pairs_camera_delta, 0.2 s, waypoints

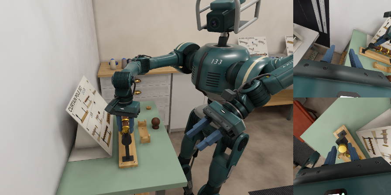R -83 126 726, 1 90 44, -97 -11 23, 36. L 141 121 517, -78 63 5, -29 -43 85, 46. Base. Camera 605, -1 -90 -43

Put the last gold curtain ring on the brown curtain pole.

R: position x=-1 y=+0 z=+0 rotation rx=-0.5 ry=-24.8 rz=-12.2 | L: position x=+0 y=+0 z=+0 | base forward=+0 left=+0 turn_left=+0.0
